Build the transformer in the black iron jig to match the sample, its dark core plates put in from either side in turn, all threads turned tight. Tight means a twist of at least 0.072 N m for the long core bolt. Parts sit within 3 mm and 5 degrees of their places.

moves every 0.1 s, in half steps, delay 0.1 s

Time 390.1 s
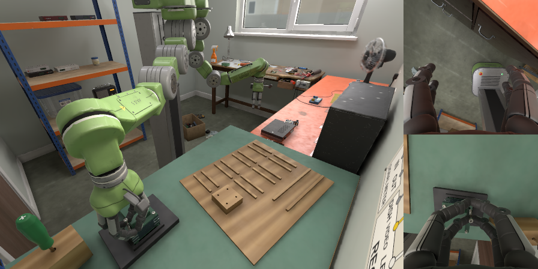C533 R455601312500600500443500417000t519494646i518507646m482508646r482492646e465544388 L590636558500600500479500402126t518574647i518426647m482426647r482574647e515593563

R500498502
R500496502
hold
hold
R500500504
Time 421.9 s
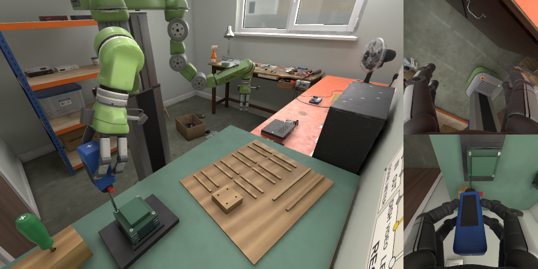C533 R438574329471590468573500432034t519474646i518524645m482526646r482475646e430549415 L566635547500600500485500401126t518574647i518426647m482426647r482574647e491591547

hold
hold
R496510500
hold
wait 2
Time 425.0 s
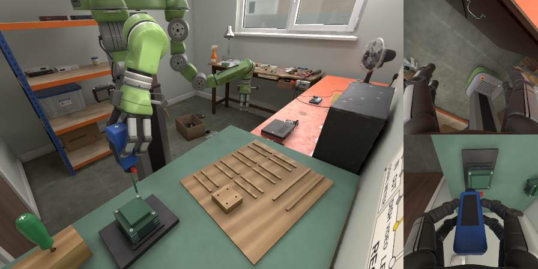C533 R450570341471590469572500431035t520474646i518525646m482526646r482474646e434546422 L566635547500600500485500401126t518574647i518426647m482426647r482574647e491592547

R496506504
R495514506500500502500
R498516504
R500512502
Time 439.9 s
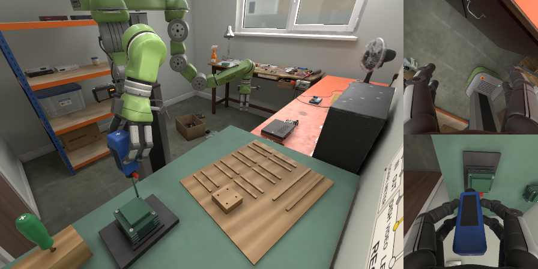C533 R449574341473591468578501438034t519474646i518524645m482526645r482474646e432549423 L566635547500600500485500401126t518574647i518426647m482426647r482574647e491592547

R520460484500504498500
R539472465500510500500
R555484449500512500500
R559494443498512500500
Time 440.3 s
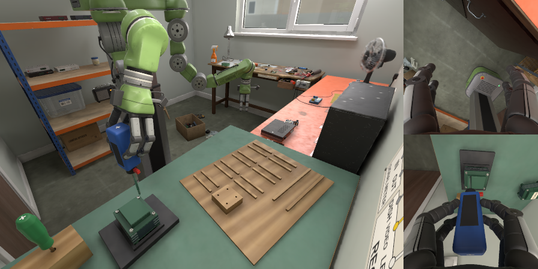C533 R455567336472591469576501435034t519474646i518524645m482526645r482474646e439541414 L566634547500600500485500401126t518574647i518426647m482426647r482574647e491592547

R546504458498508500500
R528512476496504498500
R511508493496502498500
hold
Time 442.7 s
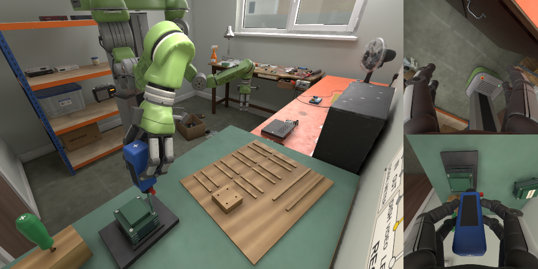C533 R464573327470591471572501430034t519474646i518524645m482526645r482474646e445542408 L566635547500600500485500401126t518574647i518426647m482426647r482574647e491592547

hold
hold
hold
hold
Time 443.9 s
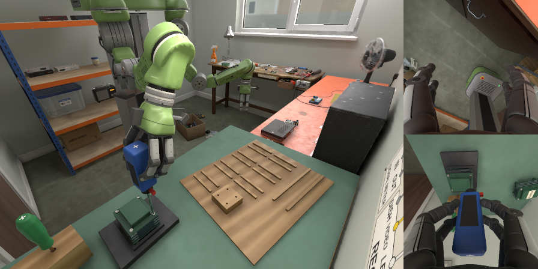C533 R464574327470591471572501430034t519474646i518524645m482526645r482474646e445542408 L566635547500600500485500401126t518574647i518426647m482426647r482574647e491592547

hold
hold
R496514502
hold
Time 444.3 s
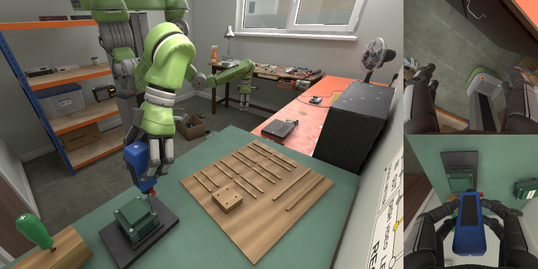C533 R464574327470591471572501430034t519474646i518524645m482526645r482474646e445542408 L566635547500600500485500401126t518574647i518426647m482426647r482574647e491592547

hold
R496514502502500500500
hold
hold
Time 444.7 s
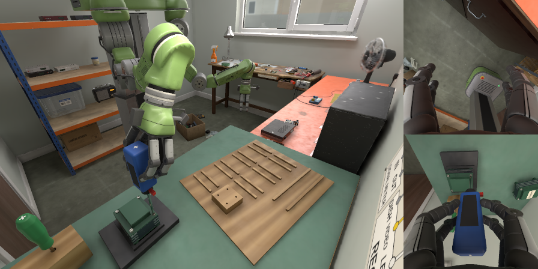C533 R464574327470591471572501430034t519474646i518524645m482526645r482474646e445542408 L566635547500600500485500401126t518574647i518426647m482426647r482574647e491592547

R498514502
hold
hold
hold
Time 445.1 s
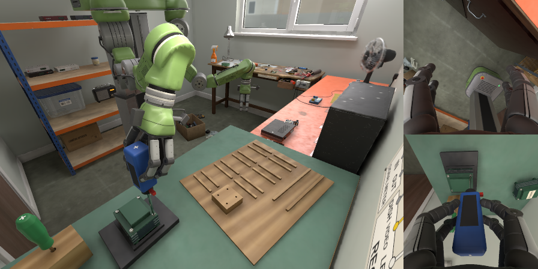C533 R464574327470591471572501430034t519474646i518524645m482526645r482474646e445542408 L566635547500600500485500401126t518574647i518426647m482426647r482574647e491592547

hold
R496514502
hold
hold
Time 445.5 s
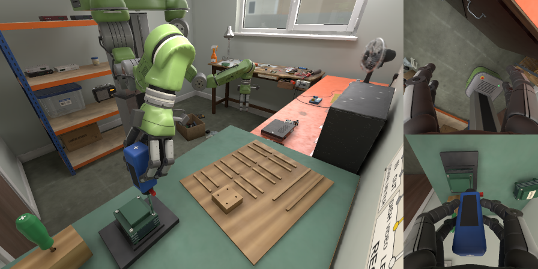C533 R464574327470591471572501430034t519474646i518524645m482526645r482474646e445543408 L566635547500600500485500401126t518574647i518426647m482426647r482574647e491592547

hold
hold
hold
hold
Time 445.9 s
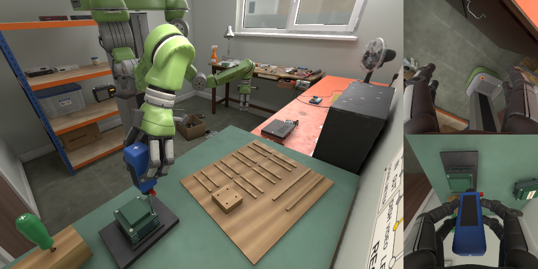C533 R464574327470591471572501431034t519474646i518524645m482526645r482475646e444543408 L566635547500600500485500401126t518574647i518426647m482426647r482574647e491592547

hold
hold
hold
hold
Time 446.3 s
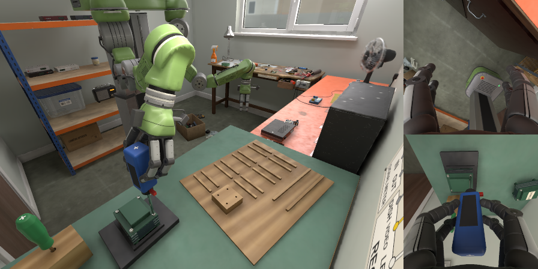C533 R464574327470591470573501431034t519474646i518524645m482526645r482475646e444543408 L566635547500600500485500401126t518574647i518426647m482426647r482574647e491592547

hold
hold
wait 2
R496508502
R496504502502502500500
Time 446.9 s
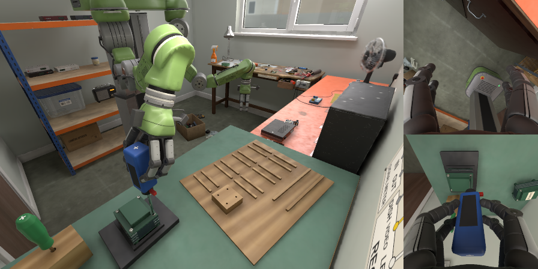C533 R464574327470591470573501432034t518474646i518524645m482526645r482475646e444543408 L566635547500600500485500401126t518574647i518426647m482426647r482574647e491592547

R496502504502494500500e496500504
R496496504500486500500e491502507
R496476504500488500500
R490456497500498500500
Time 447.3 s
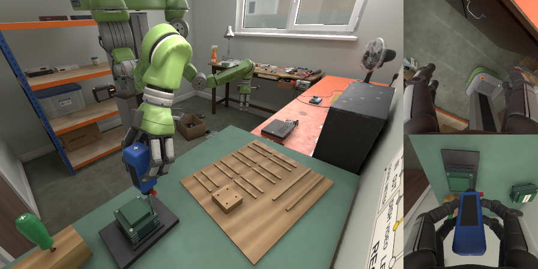C533 R464574327473591468578502438034t519474646i518524646m482526645r482475646e443543409 L566635547500600500485500401126t518574647i518426647m482426647r482574647e491592547

R468458471500508500500
R447478445500516500500
R449500445500514500500
R463510461498510500500
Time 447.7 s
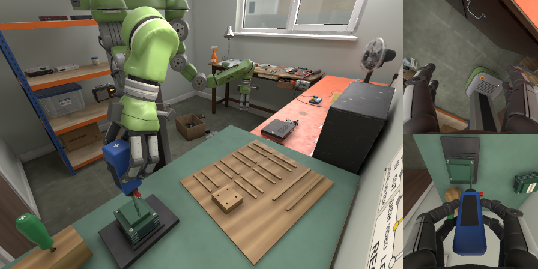C533 R456568319470591471574502432034t519474646i518524646m482526645r482475646e442537404 L566635547500600500485500401126t518574647i518426647m482426647r482574647e491592547

R480508482
hold
hold
hold
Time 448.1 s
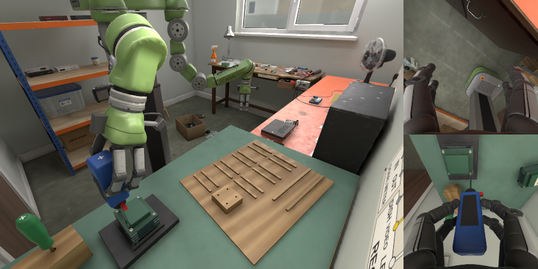C533 R452570315470591471572502430034t519474646i518524646m482526645r482475646e440537400 L566634547500600500485500401126t518574647i518426647m482426647r482574647e491592547

hold
hold
R498506502500500498500t499524490m500467487r500534484
R498514504500500496500
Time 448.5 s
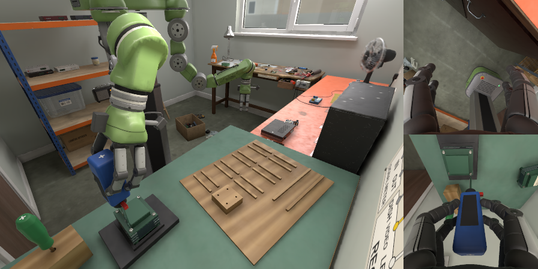C533 R453570315470591471572502430034t519474646i518524646m482526645r482475646e440537400 L566634547500600500485500401126t518574647i518426647m482426647r482574647e491592547

R497514506
R498510504
R500510504
R500512504
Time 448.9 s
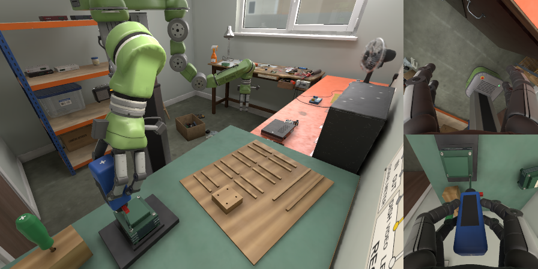C533 R452573315471591471572500430034t519474645i518525646m482527645r482475646e440540400 L566634547500600500485500401126t518574647i518426647m482426647r482574647e491592547

R500514504
hold
hold
hold
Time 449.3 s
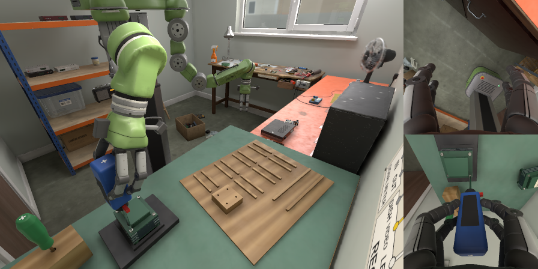C533 R453573316471591470572500430034t519475645i518525646m482527645r482475646e440540401 L566635547500600500485500401126t518574647i518426647m482426647r482574647e491592547

R498514502
R498514502
hold
hold
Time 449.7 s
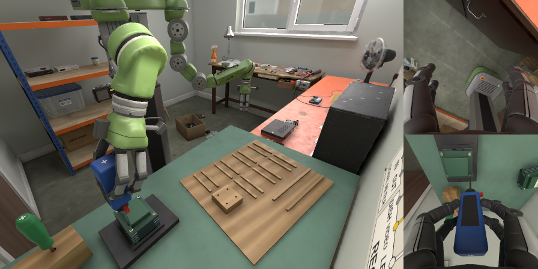C533 R453573316471591470572500430034t519475645i518525646m482527645r482475646e440540401 L566635547500600500485500401126t518574647i518426647m482426647r482574647e491592547

R498514502
hold
R498514502
hold
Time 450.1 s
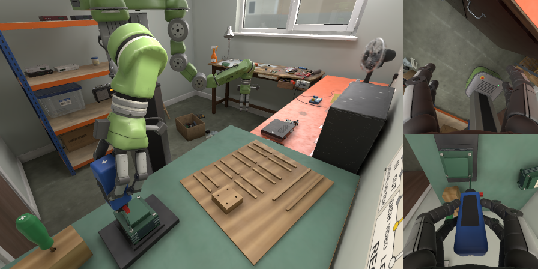C533 R453573316471591470572500430034t519475645i518525646m482527645r482475646e440540401 L566635547500600500485500401126t518574647i518426647m482426647r482574647e491592547

hold
R498514502
hold
hold
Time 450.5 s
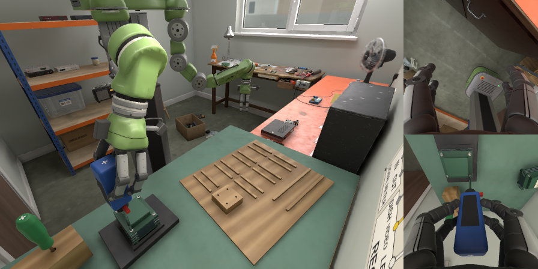C533 R453574316471591470572500430034t519475645i518525646m482527645r482475646e440540401 L566635547500600500485500401126t518574647i518426647m482426647r482574647e491592547

R498514502
hold
hold
hold
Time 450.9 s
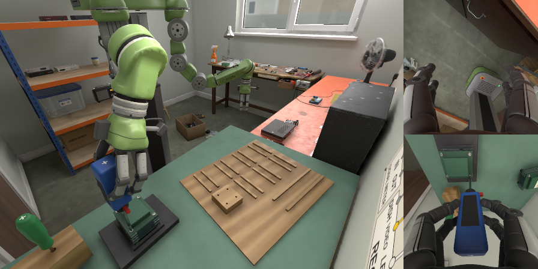C533 R453574316471591470572500430034t519475645i518525646m482527645r482475646e440540401 L566635547500600500485500401126t518574647i518426647m482426647r482574647e491592547

hold
R498514502
hold
hold
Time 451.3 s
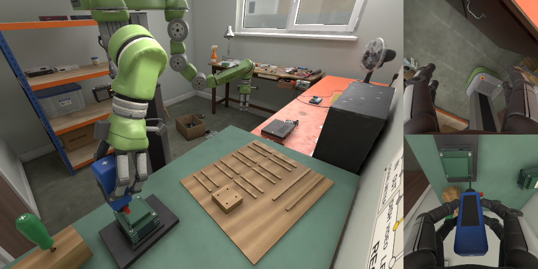C533 R453574315471591470572500430034t519475645i518525646m482527645r482475646e440541401 L566635547500600500485500401126t518574647i518426647m482426647r482574647e491592547

hold
hold
R498514502
hold
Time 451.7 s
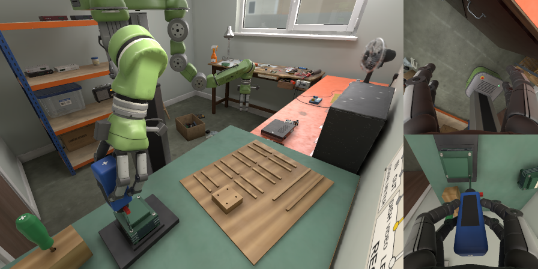C533 R453574315471591470572500430034t519475645i518525646m482527645r482475646e440541401 L566635547500600500485500401126t518574647i518426647m482426647r482574647e491592547

hold
hold
hold
hold
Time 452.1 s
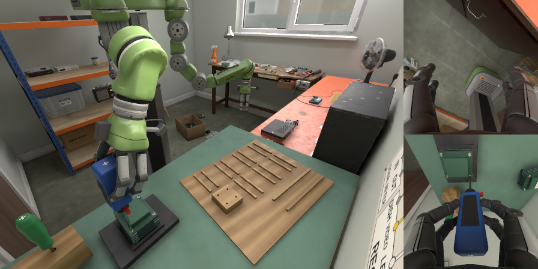C533 R453574316471591470572500430034t519475645i518525646m482527645r482475646e440541401 L566635547500600500485500401126t518574647i518426647m482426647r482574647e491592547

hold
R496514502
hold
hold
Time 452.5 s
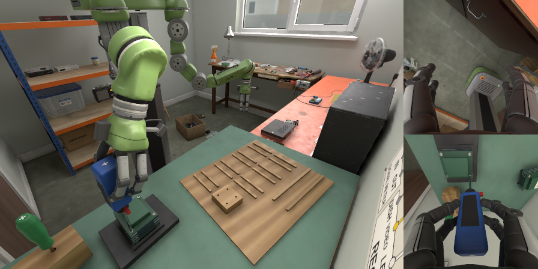C533 R453574315471591470572500431034t519475645i518525646m482527645r482475646e440541401 L566635547500600500485500401126t518574647i518426647m482426647r482574647e491592547

hold
hold
hold
hold
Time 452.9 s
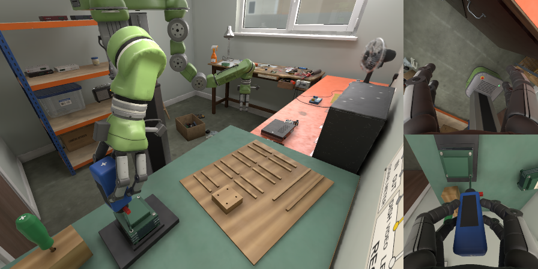C533 R452574315472591470573500432034t518474645i518524645m482527645r482475646e439541401 L566634547500600500485500401126t518574647i518426647m482426647r482574647e491592547

hold
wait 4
R500508504
R500504504502502500500
R498502504502494500500e496496504 Le502502500
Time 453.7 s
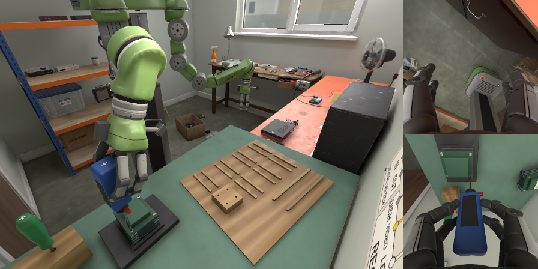C533 R453574315472591470574501432034t518474645i518524645m482527645r482475646e439541401 L566635547500600500485500401126t518574647i518426647m482426647r482574647e491592547

R498496504502486498500
R498476504500488498500
R492458497500496500500
R473458469
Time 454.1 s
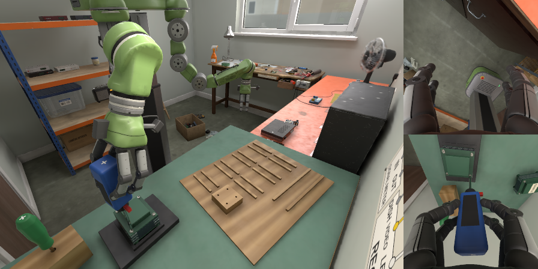C533 R453572315475591468579500438034t519474645i518525646m482527646r482475646e438541402 L566634547500600500485500401126t518574647i518426647m482426647r482574647e491592547

R447474441500502500500
R424490425500502500500
R411498424498502500500
R400500433498502500500t500523491i499468486m499466487r499533485
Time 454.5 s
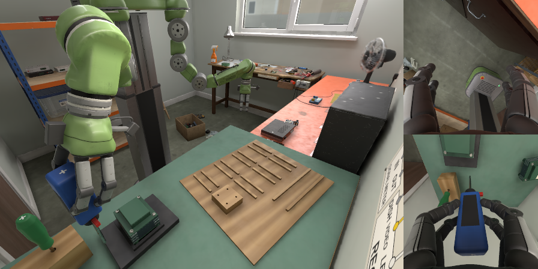C533 R441568302473592470578502437034t519474645i518525646m482527646r482475646e435532394 L566634547500600500485500401126t518574647i518426647m482426647r482574647e491592547

R393498444498502500500
R387496458496502500500
R386496472496502500500
R389498484e443494491
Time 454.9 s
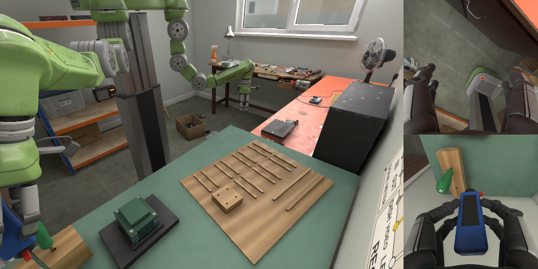C533 R418569290473591470576501436034t519475645i518525646m482527646r482475646e424526385 L566634547500600500485500401126t518574647i518426647m482426647r482574647e491592547

R396500495498502500500e448502495
R424510501e462516499
R457518506e480520502
R483512507e492512503
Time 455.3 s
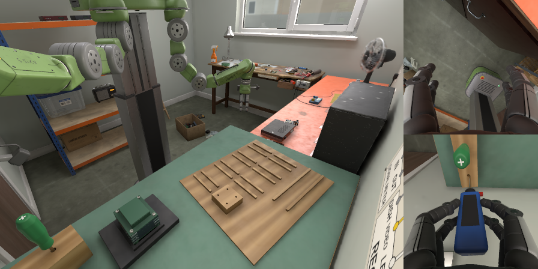C533 R398572289473591470576501435034t519475645i518525646m482527646r482475646e412528384 L565634547500600500485500401126t518574647i518426647m482426647r482574647e491592547

hold
hold
hold
hold
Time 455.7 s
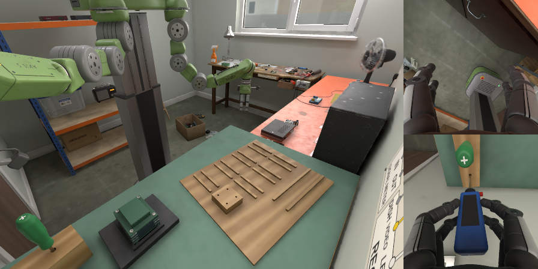C533 R398573289473591470576501435034t519475645i518525646m482527646r482475646e412529384 L566634547500600500485500401126t518574647i518426647m482426647r482574647e492592547

hold
R497494506
hold
R499494506
hold
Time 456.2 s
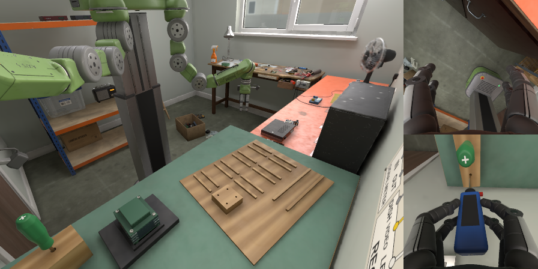C533 R397573289473591470576501435034t519475645i518525646m482527646r482475646e412529385 L566634547500600500485500401126t518574647i518426647m482426647r482574647e491592547

hold
R497506506498498498500
R497518506496496498500
R497528506
R500532504
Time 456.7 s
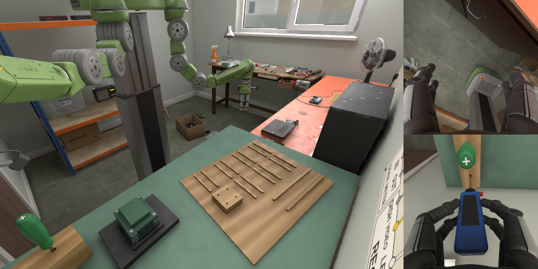C533 R397575289474591468577499436034t519475645i518525646m482527646r482475646e411532385 L566634547500600500485500401126t518574647i518426647m482426647r482574647e491592547

R500546504
R502556504
R501552506
R499536506
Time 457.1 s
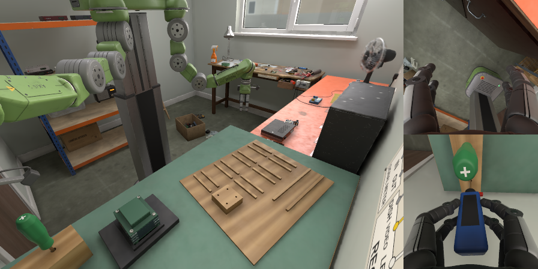C533 R397587289474591468577499436034t519475645i518525646m482527646r482475646e411540386 L566634547500600500485500401126t518574647i518426647m482426647r482574647e491592547

R500514504
R499502506
hold
hold
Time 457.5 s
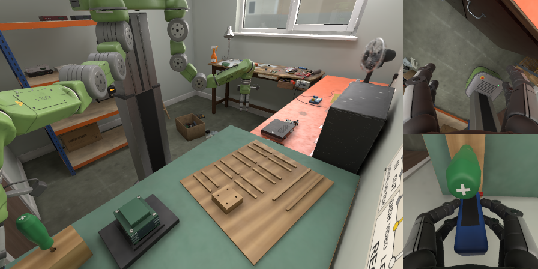C533 R397591289474591468577499436034t519475645i518525646m482527646r482475646e411542387 L566634547500600500485500401126t518574647i518426647m482426647r482574647e491592547

R500496504t499517494i500475490m500473490r500526490
Rt500506499i500491498m500490498r500509498
Rt500499500i500501500m500501500r500499500
Rt500499500i500501500m500501500
Rt500499500i500501500m500501500r500499500
Rt500498500i500501500m500502500r500499500
Rt500495500i500507500m500505500r500494500
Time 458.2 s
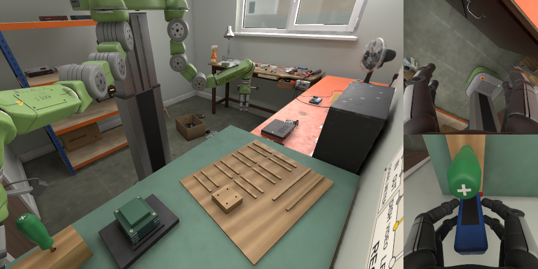C533 R397591289474591468577499436040t520472646i518528646m482529646r482472646e411541387 L566634547500600500485500401126t518574647i518426647m482426647r482574647e491592547

Rt499489500i500512500m500510500r500488500
Rt499492500i500510500r500490500
Rt499495501
hold
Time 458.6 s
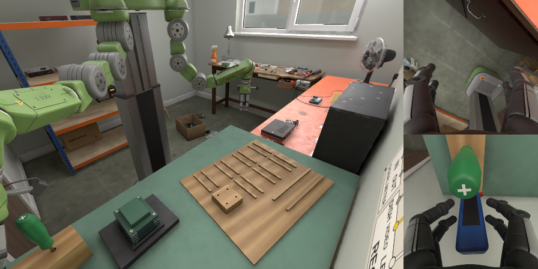C533 R397591289474591468577499436059t519462646i518538647m482538646r482462646e411541387 L566634547500600500485500401126t518574647i518426647m482426647r482574647e491592547

hold
R501496506
R514488521500498500500
R526476541498496502500
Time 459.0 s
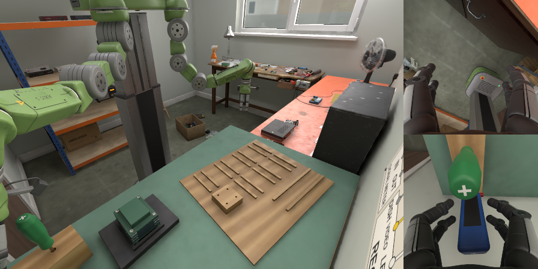C533 R397591290474591468577499436061t518461647i518539646m482539646r482461646e411542387 L566634547500600500485500401126t518574647i518426647m482426647r482574647e491592547

R535466553498494504500
R543460562498494504500
R546448566
R546438566
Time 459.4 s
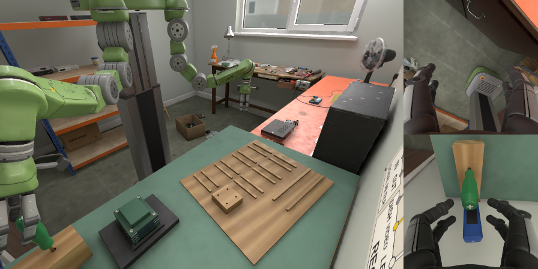C533 R406583301474590464580499440061t518461647i518539646m482539646r482461646e415551395 L566634547500600500485500401126t518574647i518426647m482426647r482574647e491592547

R537442554502500500500
R527458539
R512478521
R503492508
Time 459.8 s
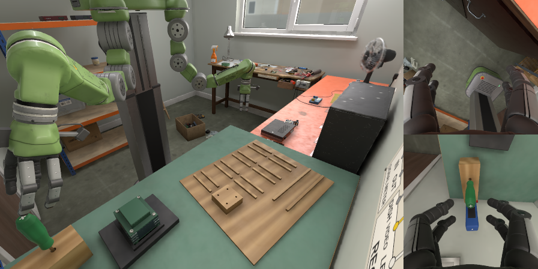C533 R413573311474590464580499440061t518461647i518539646m482539646r482461646e419551401 L566635547500600500485500401126t518574647i518426647m482426647r482574647e491592547

hold
hold
hold
hold
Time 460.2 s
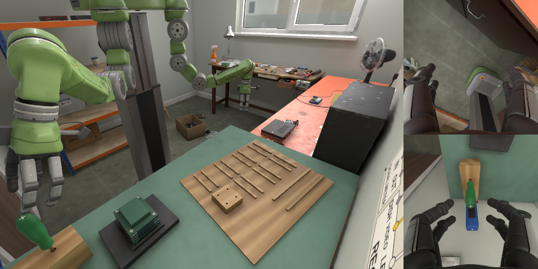C533 R413573311474590465580500440061t518461647i518539646m482539646r482461646e419551402 L566634547500600500485500401126t518574647i518426647m482426647r482574647e491592547

hold
hold
hold
hold
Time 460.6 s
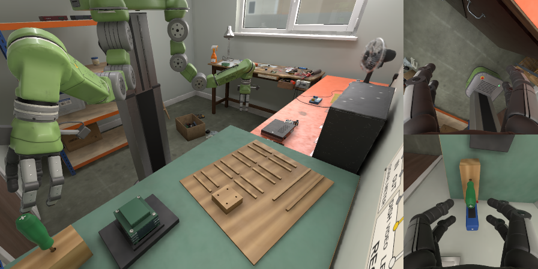C533 R413573311474590465580500440061t518461647i518539646m482539646r482461646e419551402 L566634547500600500485500401126t518574647i518426647m482426647r482574647e491592547

hold
hold
hold
hold
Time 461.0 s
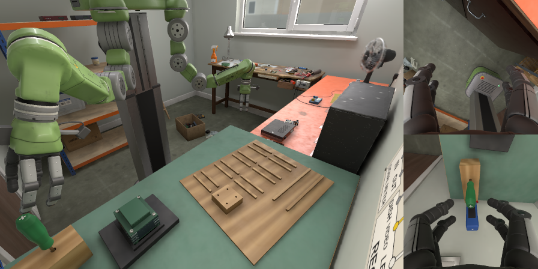C533 R413573311474590465580500440061t518461647i518539646m482539646r482461646e419551402 L566634547500600500485500401126t518574647i518426647m482426647r482574647e491592547

done
